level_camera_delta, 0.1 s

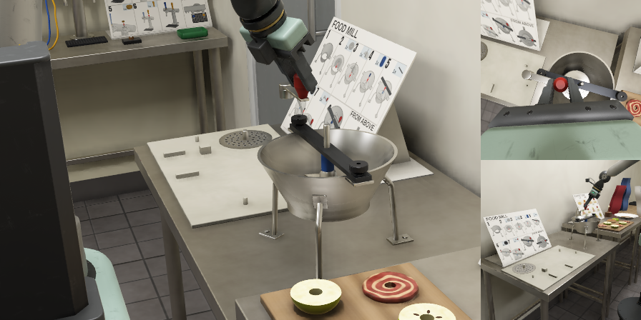R 76 354 1260, 41 85 32, 61 0 -79, 26. Base. Camera 1434, -2 36 93, 100 7 0

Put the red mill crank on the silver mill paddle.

R520485452500500500475 B500500500
